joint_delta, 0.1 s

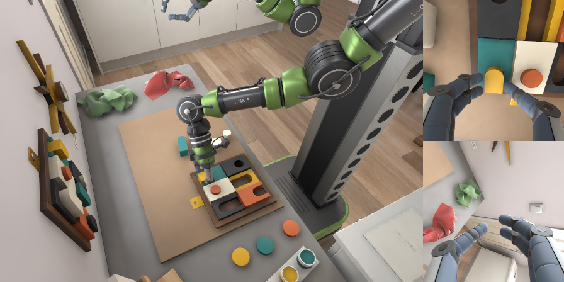R joints 25 -10 141 0 -110 0, 456 -398 1162, 78 -37 -50, 45 -22 87, 17, tips 0 -17 145, 12 16 146, -12 17 147. L joints -29 25 49 -33 -93 -59, 531 35 838, -1 -4 -100, 4 100 -4, 30, tips 0 24 145, 12 -24 146, -12 -23 147. Torso joints 778. Base. Camera 700 478 1542, -27 -60 -76, -91 42 -1

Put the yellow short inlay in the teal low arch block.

R500500501500500500499t500500500i500500500m500500500 L489454612497468483506t500502499i500498500m500495500 B500500500
